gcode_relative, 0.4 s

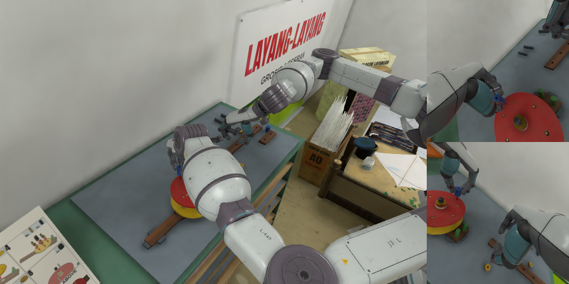R 713 -18 1009, 0 0 -100, 100 -5 0, 14, tips 24 34 133, 26 83 135, 8 54 93. L 844 186 982, -1 0 -100, -82 57 1, 13, tips 21 -40 153, 34 -73 154, 9 -75 154. Base. Camera 499 808 1677, 27 -73 -63, -92 -39 7

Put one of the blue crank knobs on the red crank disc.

T2 G91 G1 X-1.0 Y0.7 Z-9.9 A0.0 B0.0 C0.0 S0.3
